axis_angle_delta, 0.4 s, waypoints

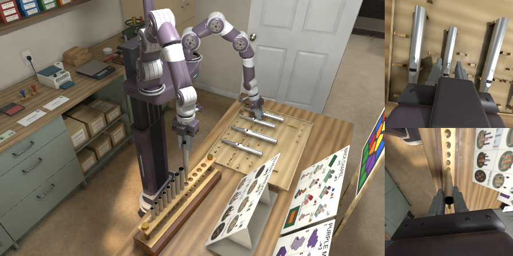R 372 -399 372, 1 -7 -100, 100 6 1, 24. L 473 337 77, 42 0 -91, 1 -100 0, 35. Base. Camera 810 -1109 1147, -38 67 -63, 87 49 0

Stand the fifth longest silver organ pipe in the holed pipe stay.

right position: 0.0 -0.1 -5.1; gripper: 0.9
left position: 0.3 0.2 -3.5
base: 0.0 0.0 0.0
